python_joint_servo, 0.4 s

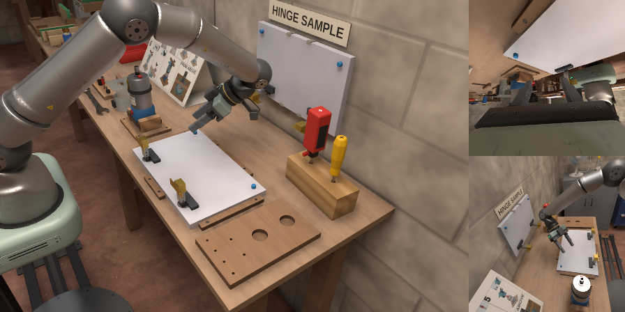R joints 22 46 21 84 12 93 32, 501 12 109, -58 46 -67, -61 -79 -1, 61. Torso joints 450. Camera 90 -778 624, 46 67 -58, 83 -56 1
arm.servo_j([0.386, 0.795, 0.358, 1.465, 0.208, 1.625, 0.553])
arm.gripper.move(0.061)
torso.move(0.450)

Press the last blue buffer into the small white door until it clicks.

arm.servo_j([0.440, 0.406, 0.393, 1.763, -0.073, 1.407, 0.196])
arm.gripper.move(0.070)
